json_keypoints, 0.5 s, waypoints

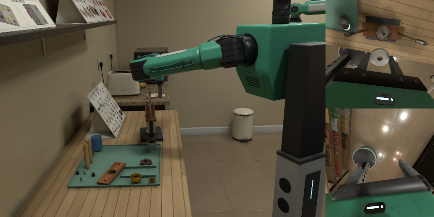R 374 -446 1348, 0 0 -100, 0 -100 0, 110. L 648 292 1106, -1 0 -100, 90 -43 -1, 56. Camera -974 1066 1555, 86 -42 -29, -44 -90 -3
{"right": {"points": [374.6, -446.1, 1468.4, 374.4, -381.0, 1348.5, 374.4, -511.0, 1348.4]}, "left": {"points": [649.0, 292.7, 1226.3, 682.5, 276.2, 1106.0, 613.7, 308.6, 1106.5]}}

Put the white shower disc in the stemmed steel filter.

{"right": {"points": [374.3, -445.4, 1469.2, 374.2, -380.2, 1349.3, 373.9, -510.2, 1349.0]}, "left": {"points": [677.9, 346.8, 1212.3, 710.3, 333.8, 1092.2, 644.9, 359.3, 1092.3]}}
